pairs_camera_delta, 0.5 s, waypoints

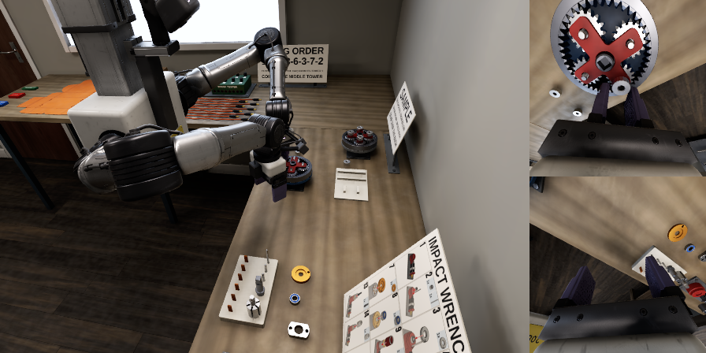R 14 28 860, 8 79 61, 54 48 -69, 79. L 55 -72 1128, 8 79 60, -84 38 -39, 27. Base. Camera 727, -8 -79 -61

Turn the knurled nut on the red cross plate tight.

R: position x=+0 y=+0 z=+0 | L: position x=+20 y=+18 z=-26 rotation rx=+0.1 ry=+0.0 rz=+0.0 grip=-1 | base forward=+0 left=+0 turn_left=+0.0
